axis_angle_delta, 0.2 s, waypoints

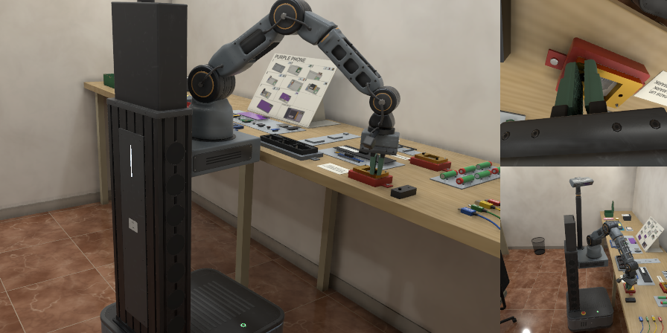R 241 -485 42, -1 0 -100, -44 90 0, 7. Base. Camera -895 -1142 422, 67 68 -29, 72 -69 4

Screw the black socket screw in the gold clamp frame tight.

position: 0.0 0.1 0.1; rotation: 0.00 0.00 -1.00 29.0; gripper: 0.0
base: 0.0 0.0 0.0
